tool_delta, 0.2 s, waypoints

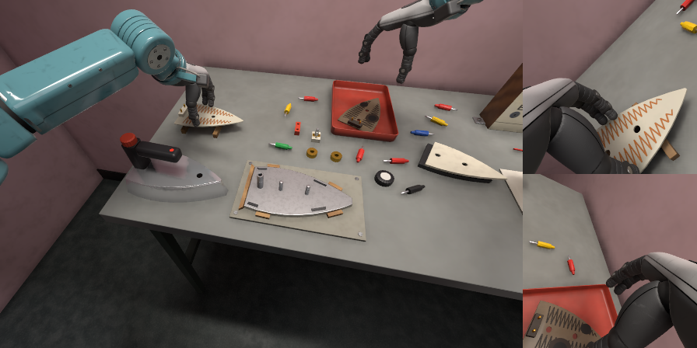R 261 265 518, 0 100 0, -52 0 85, 84, tips 15 -3 124, 24 96 125, 7 97 125. L -141 358 489, 0 100 0, -20 0 -98, 63, tips 16 -7 125, 24 -83 126, 7 -88 125. Base. Camera 1202, 0 77 63, 100 0 0

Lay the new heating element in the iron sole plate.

R500500500500500499499t500500500i500499501m500500500 L531522478499500500486t502471496i499512499m500515498 B500500500
